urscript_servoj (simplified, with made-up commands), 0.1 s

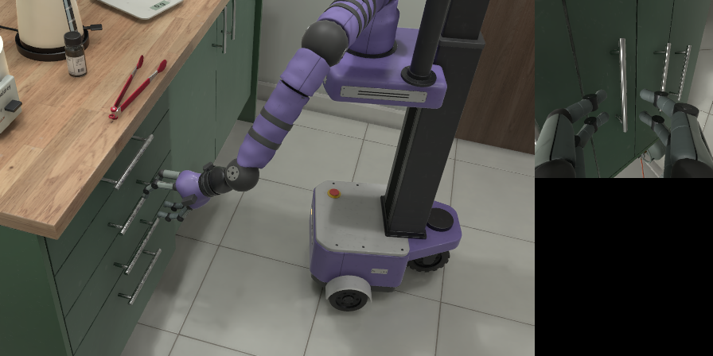R joints -69 83 -18 67 -64 41 -44, 560 446 72, 80 -19 -57, -56 14 -82, 46, tips 18 -31 146, 18 31 146, -18 31 146, -18 -31 146. Torso joints 522. Camera 320 1575 1178, -1 -74 -67, -100 -4 6
servoj([-1.2038, 1.4436, -0.3193, 1.1659, -1.1168, 0.7164, -0.7730])
rq_move(162)
set_thumb([0.018, -0.031, 0.146])
set_index([0.018, 0.031, 0.146])
set_middle([-0.018, 0.031, 0.146])
set_ring([-0.018, -0.031, 0.146])
set_torso([0.522])

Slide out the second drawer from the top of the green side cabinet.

servoj([-1.1753, 1.4759, -0.3179, 1.1171, -1.1164, 0.7132, -0.7916])
rq_move(180)
set_thumb([0.018, -0.028, 0.146])
set_index([0.018, 0.026, 0.147])
set_middle([-0.018, 0.026, 0.147])
set_ring([-0.018, -0.026, 0.147])
